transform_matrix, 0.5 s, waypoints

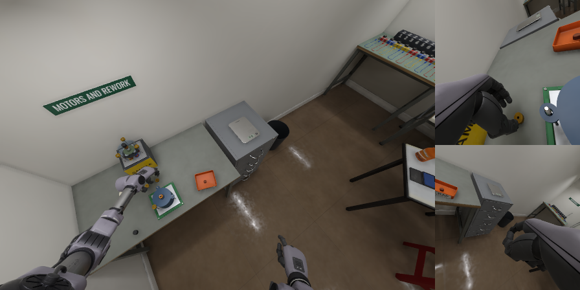R 231 -252 246, 0 -1 -100, 100 0 0, 0, tips 32 78 94, 26 110 121, 5 41 64, -11 37 59, -27 36 54. L 387 496 65, -1 -1 -100, -100 6 1, 34, tips 15 -23 125, 23 -71 125, 5 -71 125, -11 -40 66, -27 -38 59. Base. Camera 223 20 1019, 47 15 -87, 31 -95 0
right matrix: -0.003 1.000 -0.004 0.231 1.000 0.003 -0.007 -0.252 -0.007 -0.004 -1.000 0.246; gripper: 0.000; thumb: 0.032 0.078 0.094; index: 0.026 0.110 0.121; middle: 0.005 0.041 0.064; ring: -0.011 0.037 0.059; little: -0.027 0.036 0.054
left matrix: -0.060 -0.998 -0.006 0.387 -0.998 0.060 -0.008 0.496 0.008 0.006 -1.000 0.065; gripper: 0.034; thumb: 0.015 -0.023 0.125; index: 0.023 -0.071 0.125; middle: 0.005 -0.071 0.125; ring: -0.011 -0.040 0.066; little: -0.027 -0.038 0.059
base: 0.000 0.000 0.000

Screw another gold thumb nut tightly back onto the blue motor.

right matrix: -0.003 1.000 -0.004 0.231 1.000 0.003 -0.005 -0.251 -0.005 -0.004 -1.000 0.246; index: 0.027 0.110 0.121; middle: 0.005 0.040 0.064; ring: -0.011 0.038 0.058
left matrix: -0.002 -1.000 -0.002 0.389 -1.000 0.002 0.001 0.498 -0.001 0.002 -1.000 0.016; gripper: 0.033; index: 0.023 -0.072 0.125; middle: 0.005 -0.072 0.126; ring: -0.012 -0.040 0.066
